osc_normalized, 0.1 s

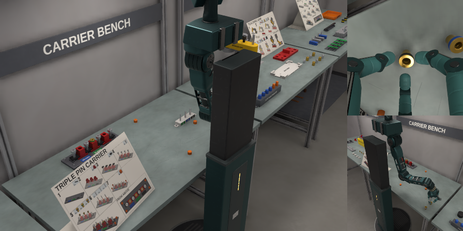R 180 -417 44, 0 0 -100, -68 73 0, 35, tips 0 -26 152, 22 13 153, -23 13 152. Base. Camera -882 1165 1174, 59 -62 -52, -73 -69 -1

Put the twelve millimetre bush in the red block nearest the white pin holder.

[0.000, -0.001, -0.020, 0.000, 0.000, 0.000, 0.65, 0.000, 0.007, 0.000, -0.009, -0.004, 0.000, 0.000, 0.000, 0.000, 0.000, 0.000, 0.000]
